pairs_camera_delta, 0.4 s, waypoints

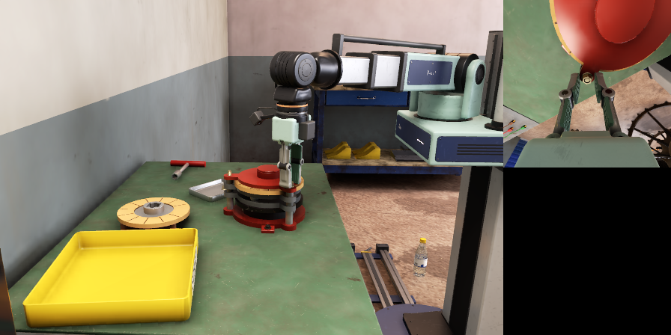R 83 23 927, 0 96 28, 61 -23 76, 24. Base. Camera 401, 0 -96 -28

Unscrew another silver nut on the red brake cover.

position x=+0 y=+0 z=+0 rotation rx=+0.2 ry=+56.7 rz=+16.8 | base forward=+0 left=+0 turn_left=+0.0
